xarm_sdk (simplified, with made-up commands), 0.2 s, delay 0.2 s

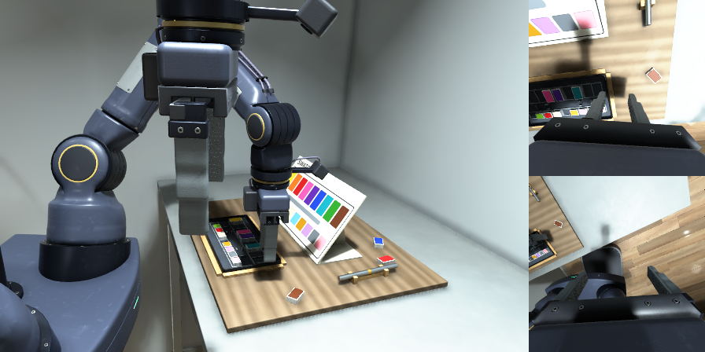R 340 -201 288, 0 0 -100, 0 -100 0, 110. L 407 100 68, 0 0 -100, 13 -99 0, 41. Base. Camera 385 -518 406, 2 95 -31, 100 -1 4
right.set_servo_cartesian([339.9, -200.6, 287.7, 180.0, 0.1, 0.0])
right.set_gripper_position(850)
left.set_servo_cartesian([407.2, 100.3, 68.1, -180.0, 0.2, 7.7])
left.set_gripper_position(316)
base.move(0.0, 0.0, 0.0)

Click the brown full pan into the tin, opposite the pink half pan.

right.set_servo_cartesian([340.1, -200.4, 287.4, 179.9, 0.1, 0.0])
left.set_servo_cartesian([444.0, 47.9, 66.5, -180.4, 0.0, -26.6])
base.move(-0.1, -0.1, 0.0)
